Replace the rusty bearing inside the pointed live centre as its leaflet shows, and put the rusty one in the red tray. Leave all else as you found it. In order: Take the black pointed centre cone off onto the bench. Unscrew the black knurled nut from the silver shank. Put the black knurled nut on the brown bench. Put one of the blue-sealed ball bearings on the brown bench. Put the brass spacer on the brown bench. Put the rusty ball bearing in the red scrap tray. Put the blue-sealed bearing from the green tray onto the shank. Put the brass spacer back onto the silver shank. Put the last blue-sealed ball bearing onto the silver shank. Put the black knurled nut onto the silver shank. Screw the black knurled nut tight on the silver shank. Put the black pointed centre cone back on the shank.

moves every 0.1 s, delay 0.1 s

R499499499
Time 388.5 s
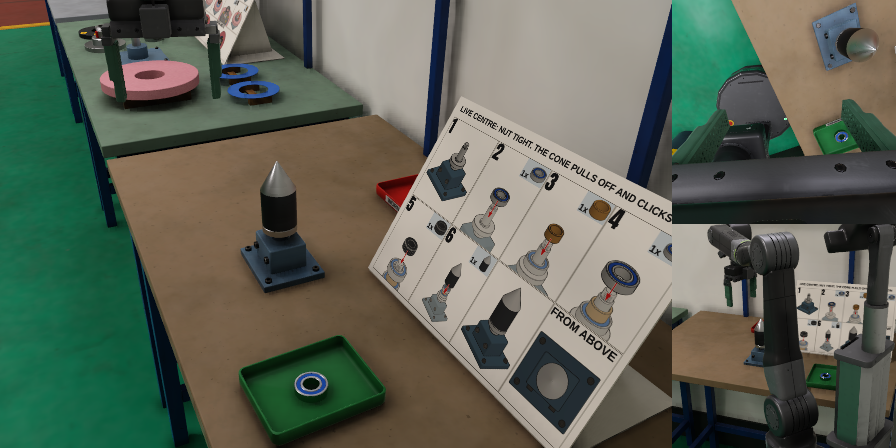C531 R444575450500600500599500511110e402513368

B502502497
B506506489
R499500500 B513511479
B519516468
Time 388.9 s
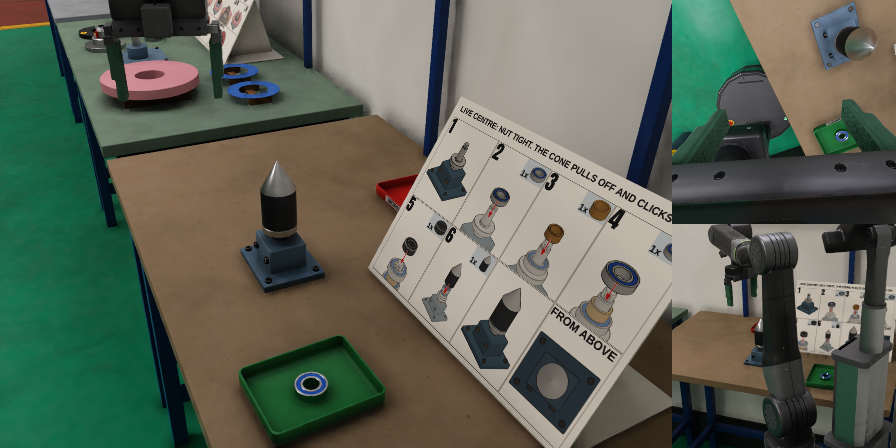C531 R445575450500600500600500509110e401513369

B526521457
B531526448
B536530440
B541533433
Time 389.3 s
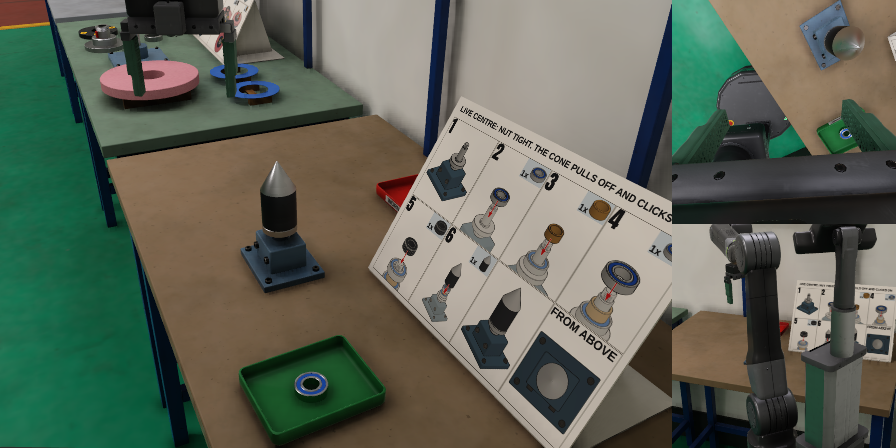C531 R449575454500600500600500496110e396513378

B545536428
B547537424
B549538421
R500500500 B550539419
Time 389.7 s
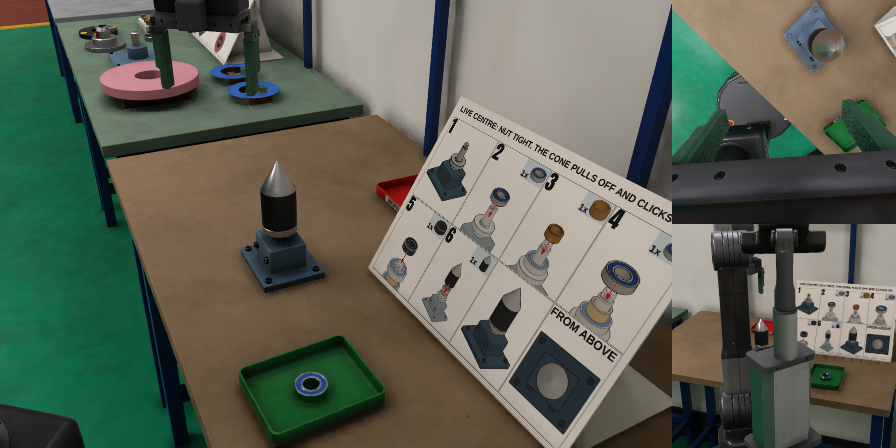C531 R457575458500600500597500474110e389513395

B549539420
B548537422
B546536425
B542534430
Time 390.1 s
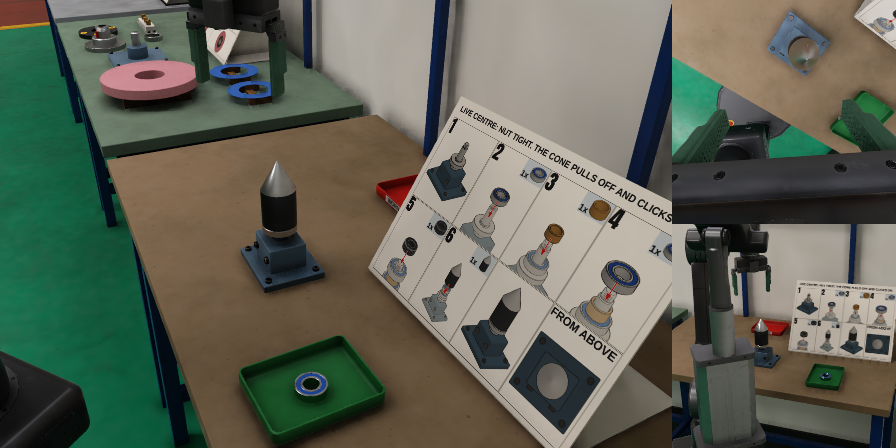C531 R467575461500600500588500452110e386513415

B538531437
B534527445
B528523453
B522519463
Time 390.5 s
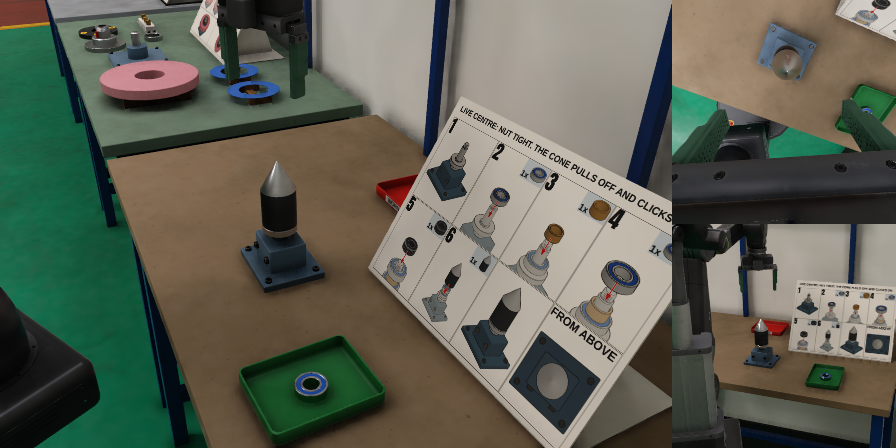C531 R475575461500600500578500437110e387513432

B516514473
B509508484
hold
hold
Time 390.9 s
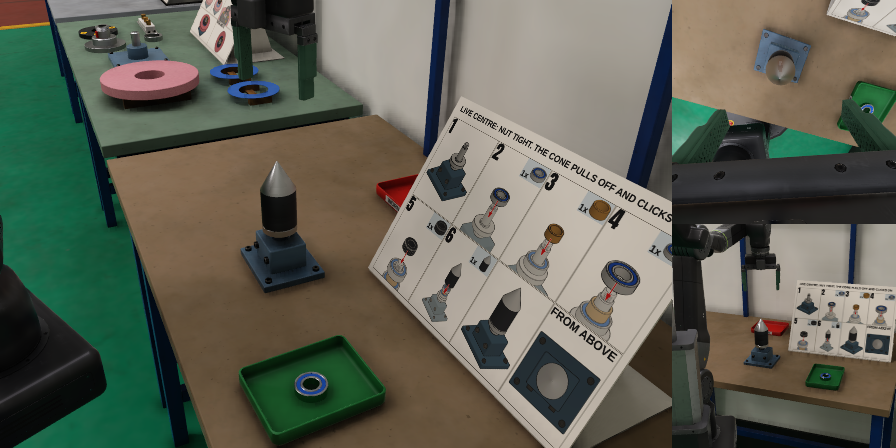C531 R478575461500600500573500432110e388513439

hold
hold
hold
hold
R498506502500508500466
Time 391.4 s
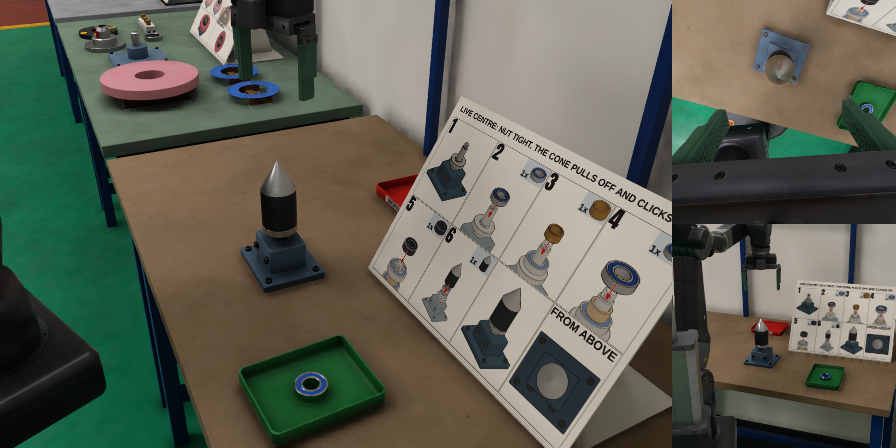C531 R478575460500600500573500432110e388513439

R498514504500517500500
R498523505500522500500
R498530504500522500500
R498532502500517499500
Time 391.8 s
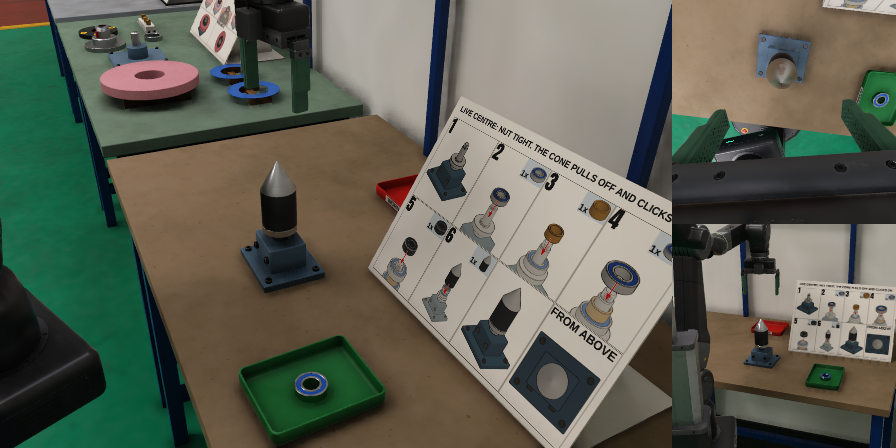C531 R477581462500600500557500418110e388513440

R498529501500510499500
R498523500500505500500
R499517500
R499509500
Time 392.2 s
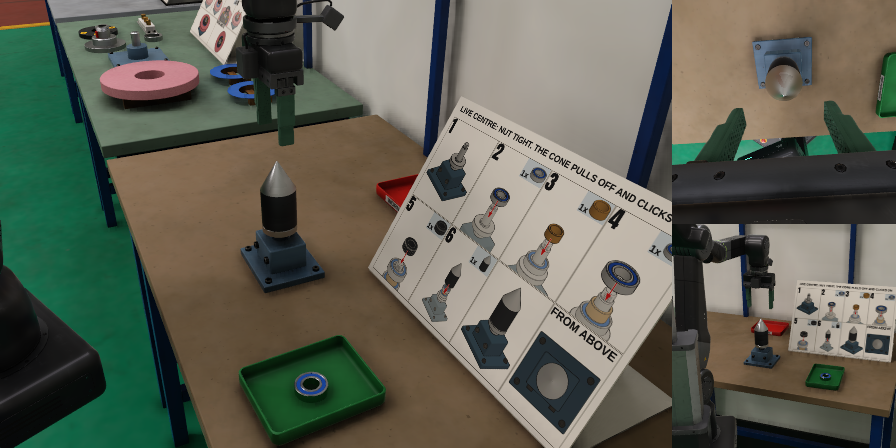C531 R477594462500600500542500409076e390514441

hold
hold
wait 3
R499499500
hold
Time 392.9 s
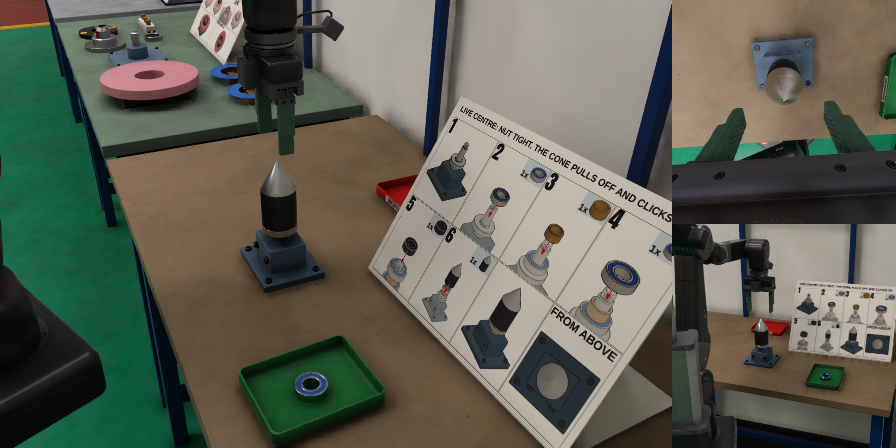C531 R477596462500600500542500409076e390514441

R499499500
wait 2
R499507500500501500500
R499515500
R499524500
R500529500
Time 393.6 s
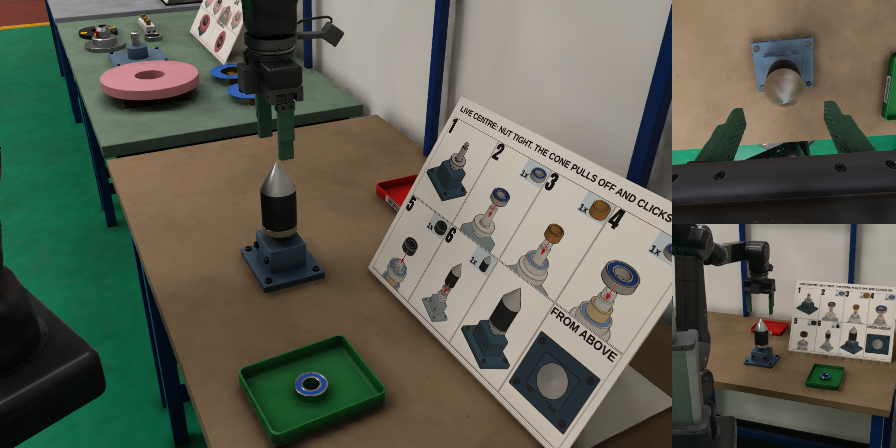C531 R477599462500600500541500409076e391514441

R500532500
R499532500501500499500
R499530500
R499526499
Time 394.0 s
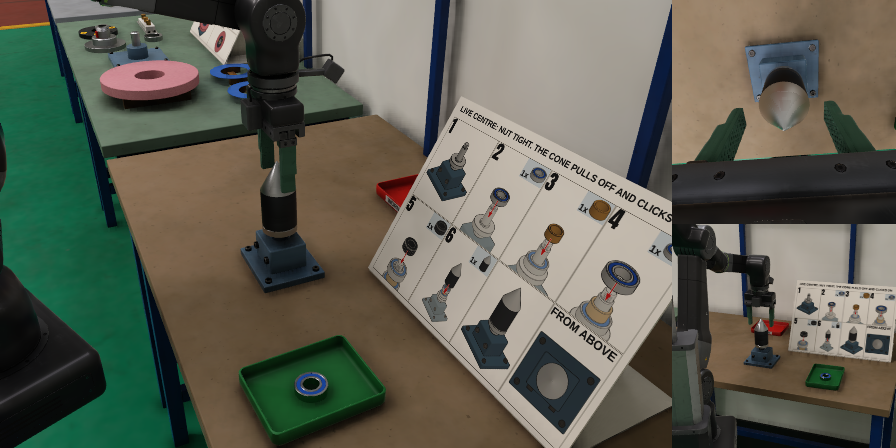C531 R477613462500600500541500409076e395515443

R499521500
R499514500
R499507500
hold
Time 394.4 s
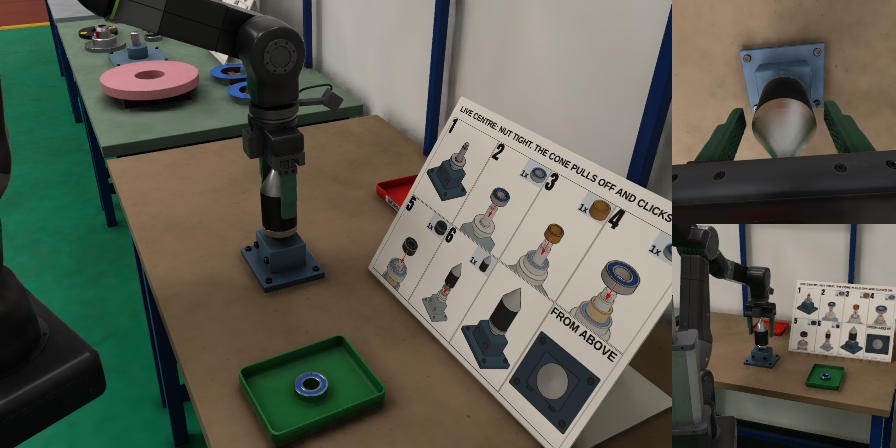C531 R477622462500600500541500409076e399516445

hold
R499499500500500500460
R499499500500500500460
R499499500500500500460
hold
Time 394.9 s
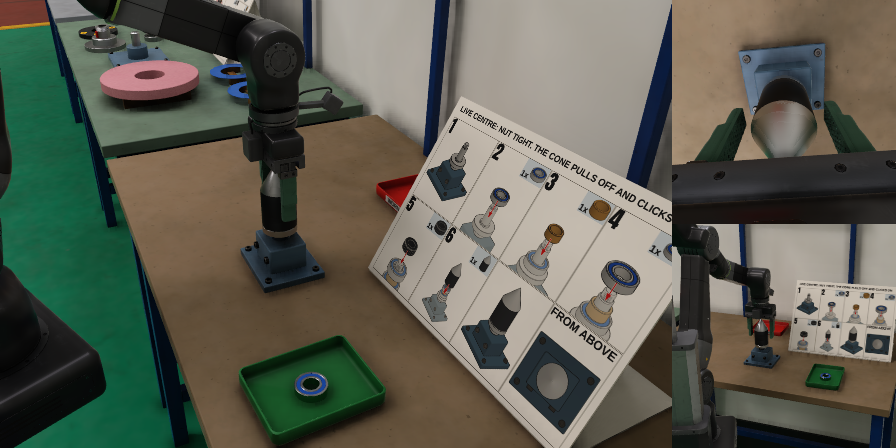C531 R477623462500600500541500409072e399516445

R499500500500500500460
R499500500500500500490
R499500500500500500490
R499500500500500500490
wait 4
R499496500
R499492500
R499485500
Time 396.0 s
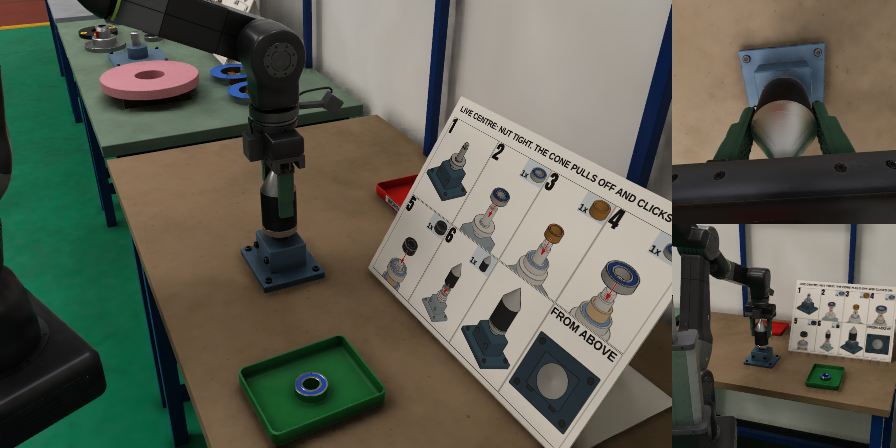C531 R477623462500600500541500409054e399516445

R499476500
R499473500
R499469500
R498468500
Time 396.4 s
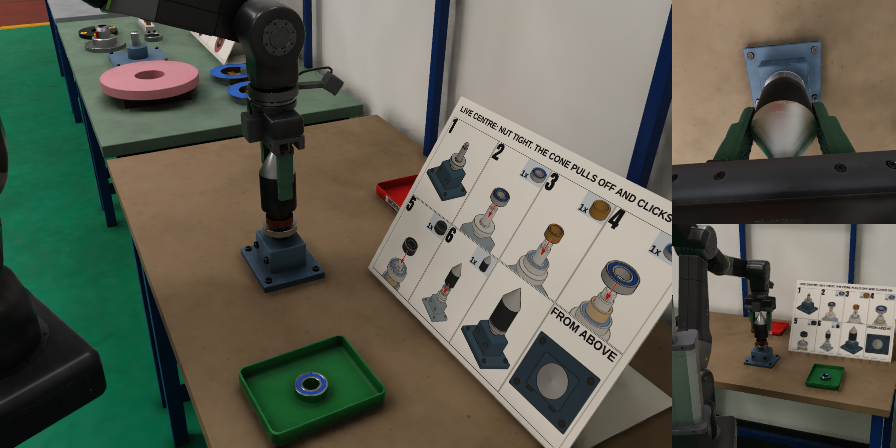C531 R477614462500600500541500409054e396515443

R495470502
R482479508
R468488516
R459503520
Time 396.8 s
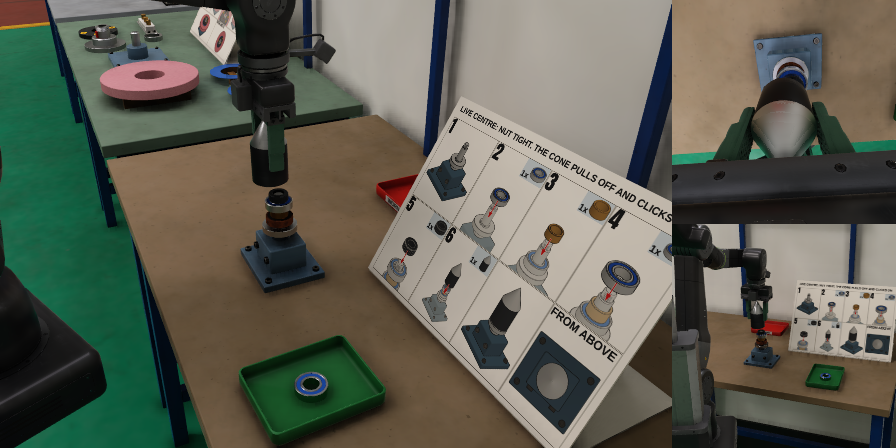C531 R472604465500600500541500409054e390514441

R459516520
R463528518
R467534516
R473539513
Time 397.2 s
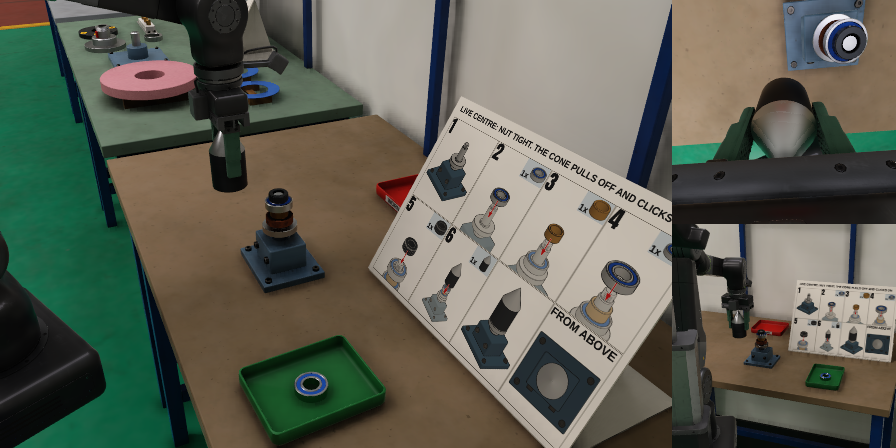C531 R456613473500600500541500409054e381512439

R480541510
R487540506
R492536503
R496529501
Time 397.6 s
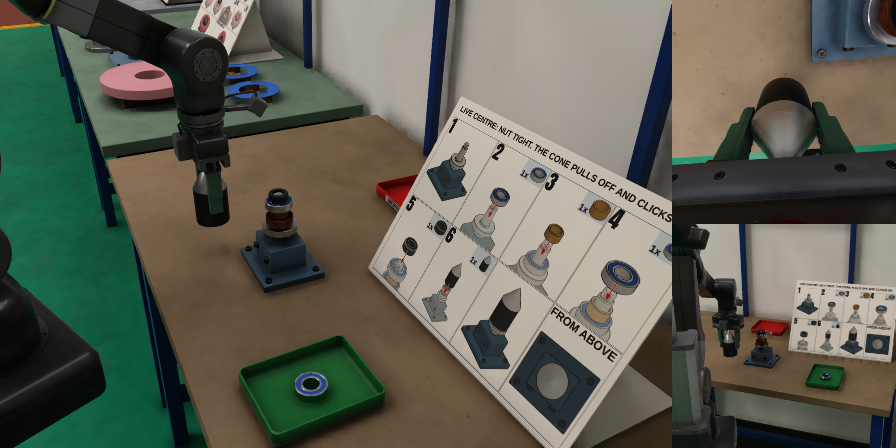C531 R448631477500600500541500409054e384513443

R499523500
R499517500
R499511500
R499505499
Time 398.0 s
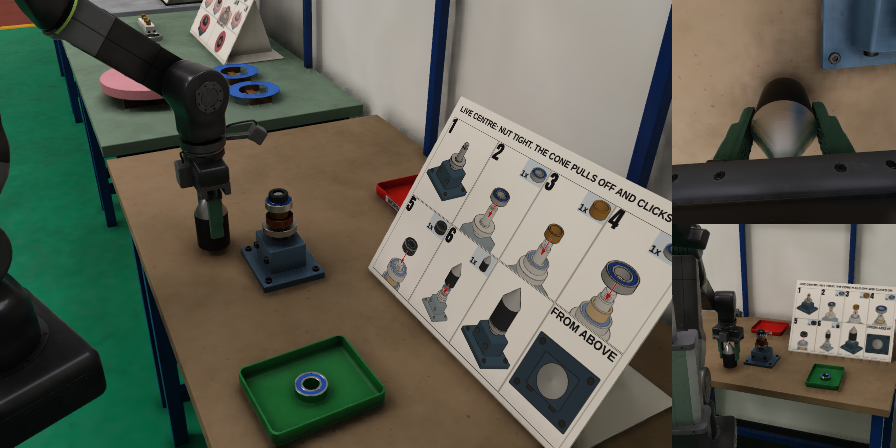C531 R448642477500600500541500409054e391515449

R500503499500500500522
hold
hold
hold
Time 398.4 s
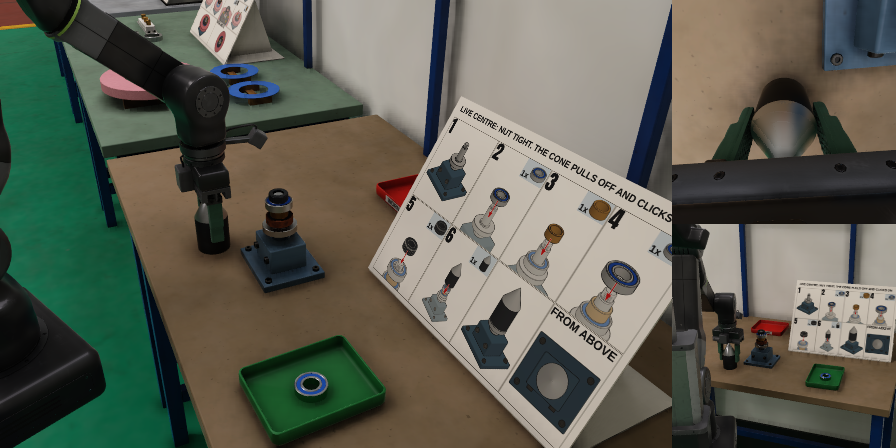C531 R448643477500600500541500409066e392515450

hold
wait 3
R499490500
R499481500
R499474500
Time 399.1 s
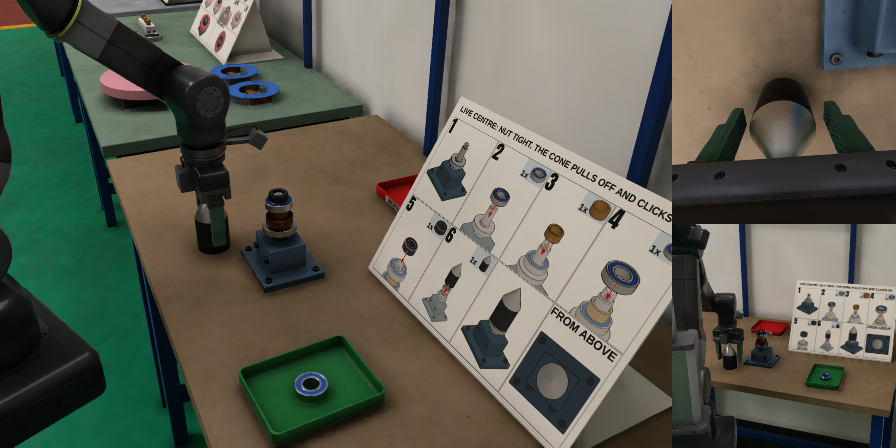C531 R448642477500600500541500409076e391515450

R499472500500500500467
R500469500
R501468499500504500500
R507466496500518500500
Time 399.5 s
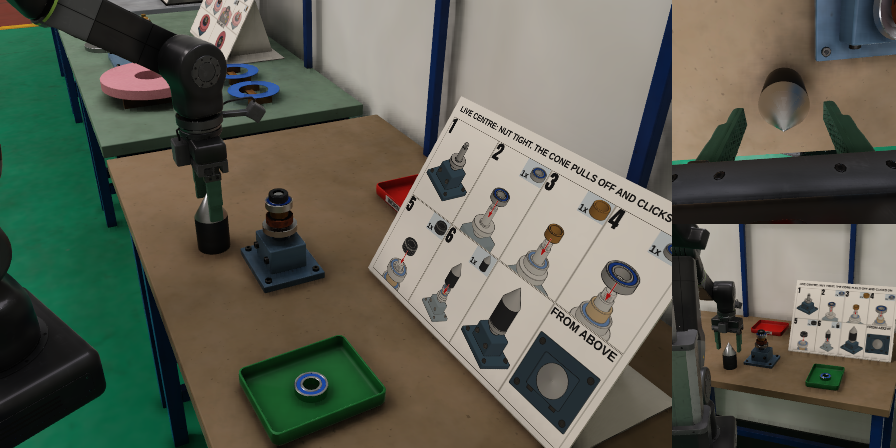C531 R448630477500600500541500409065e384513443

R513465493500533500500
R517470490500545500500
R520478489500552500500
R521484489500555501500
